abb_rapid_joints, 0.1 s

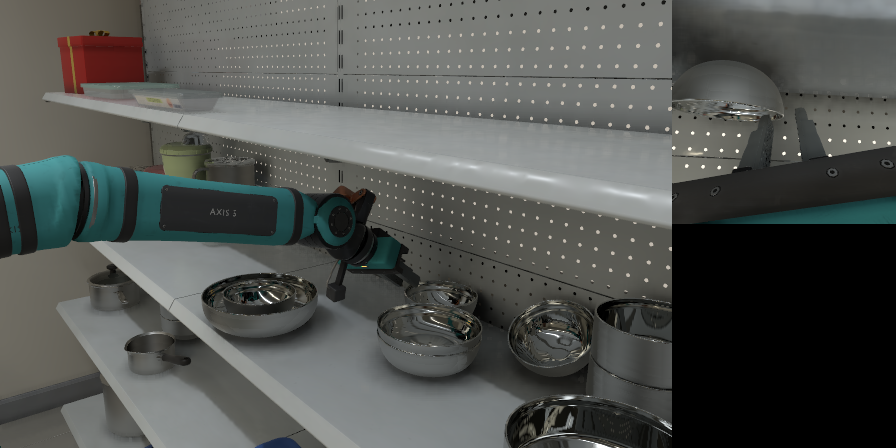R joints -4 -12 115 -9 24 -6, 709 34 66, 80 0 -60, -17 96 -23, 26. Camera 25 -695 430, 57 78 -26, 81 -59 0
MoveAbsJ [-4.3,-11.5,114.5,-9.0,24.4,-5.7], vmax, fine, tool0;
g_MoveTo 26.0;

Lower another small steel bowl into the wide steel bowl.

MoveAbsJ [-3.5,-10.5,114.8,-6.3,23.4,-8.0], vmax, fine, tool0;
